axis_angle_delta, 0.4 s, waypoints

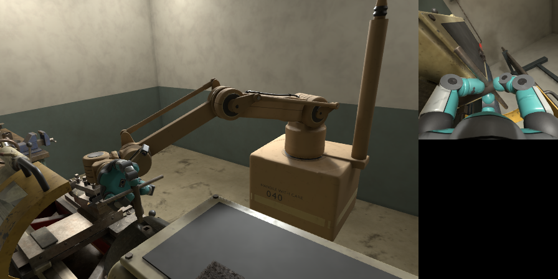R 762 -87 1329, 12 99 7, 86 -13 50, 17, tips 0 -18 108, 17 10 111, -16 9 110. Camera 1040 386 1623, -70 -63 -34, -65 76 -5

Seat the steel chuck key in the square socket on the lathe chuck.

position: -1.2 0.1 -2.0; rotation: -0.01 0.00 1.00 3.1; gripper: 0.2; thumb: 0.1 0.6 -0.5; index: -1.5 -0.9 -1.7; middle: 1.4 -0.6 -1.4
